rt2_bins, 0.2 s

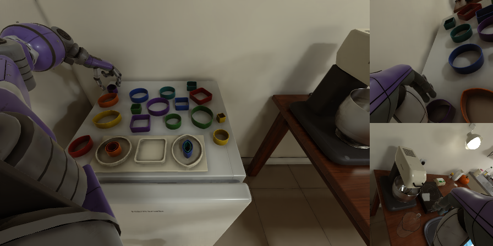R 468 -201 426, 0 0 -100, 100 0 0, 96, tips 15 -12 123, 21 106 124, 4 106 125, -13 107 122. L 296 740 36, 0 0 -100, -100 7 0, 46, tips 15 -16 125, 24 -77 126, 7 -77 125, -10 -41 66. Base. Head 50 45. Camera 157 62 400, 46 54 -70, 76 -65 0

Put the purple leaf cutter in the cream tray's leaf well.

0 128 128 128 128 128 128 0 128 128 128 128 128 128 128 128 128 128 128 128 128 128 120 128 128 129 156 128 126 128 128 131 128 128 130 128 128 128 128 128 128 128 128 128
